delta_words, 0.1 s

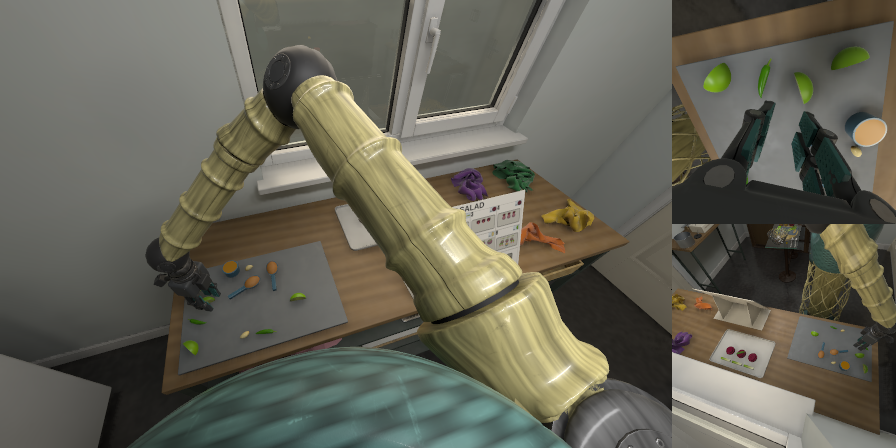R -389 723 348, 2 100 -1, 17 0 99, 35. Base. Head -15 48. Camera 815, 0 74 67, 100 0 0

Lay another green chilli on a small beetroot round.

R left 36 down 8 near 26 cw 2 B500500500
